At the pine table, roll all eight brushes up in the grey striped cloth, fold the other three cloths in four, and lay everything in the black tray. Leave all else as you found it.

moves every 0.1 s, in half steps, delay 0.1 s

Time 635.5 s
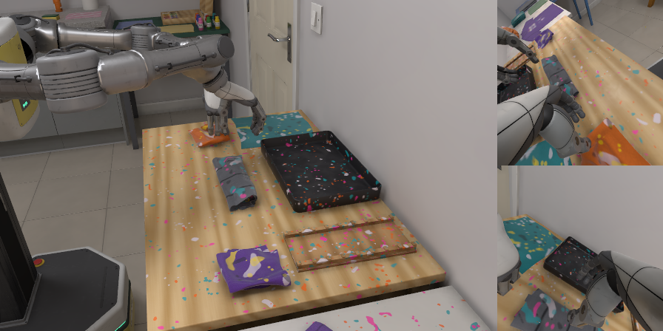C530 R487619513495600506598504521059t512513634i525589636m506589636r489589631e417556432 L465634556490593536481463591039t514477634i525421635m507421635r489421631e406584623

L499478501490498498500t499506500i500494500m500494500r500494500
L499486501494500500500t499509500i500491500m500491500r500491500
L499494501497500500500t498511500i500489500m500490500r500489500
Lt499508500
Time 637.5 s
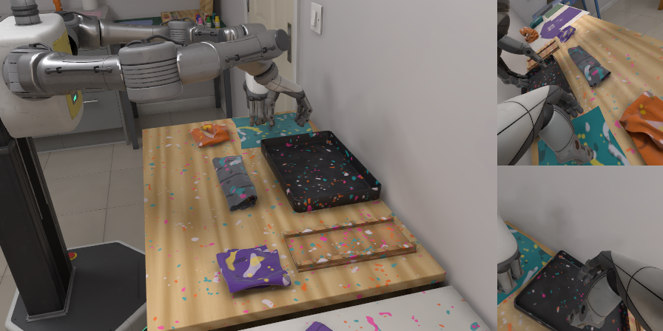C530 R518619524495600506597504523059t512513634i525589636m506589636r489589631e449556442 L495631566491595530478469593065t512490634i525408635m507409635r488408632e435584636

hold
hold
hold
hold
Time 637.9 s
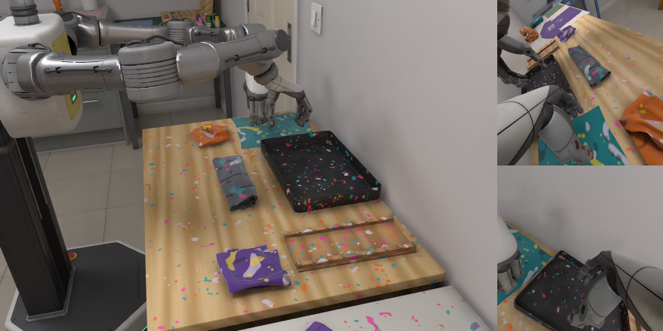C530 R519620524495600506597504523059t512513634i525589636m506589636r489589631e449556442 L495631566491595530479469593065t512490634i525408635m507409635r488408632e435584636

hold
hold
hold
Rt500499500i500501500m500501500r500501500 L498498507500496500500i500499500m500499500r500499500
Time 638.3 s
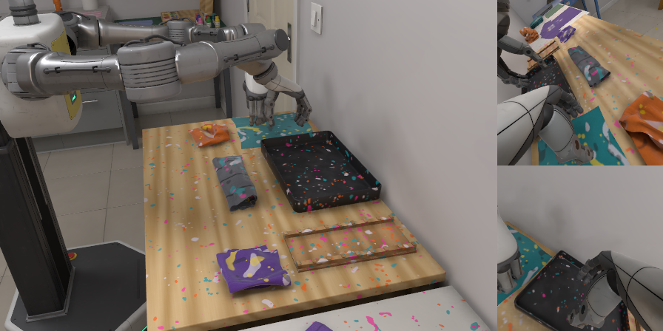C530 R518619524495600506597504523059t512513634i525589636m506589636r489589631e449556442 L495631566491595530478469593065t512490634i525408635m507409635r488408632e435584636

R497498503t500498500 L498498513497492500500t500502500i500498500m500498500r500498500
R496498507i500502500m500502500r500502500 L500498523496488498500
R497500508 L501498533494482500500i500498500m500498500r500498500
R497500511501500499500t500498500i500502500m500502500r500502500 L502498540494476500500
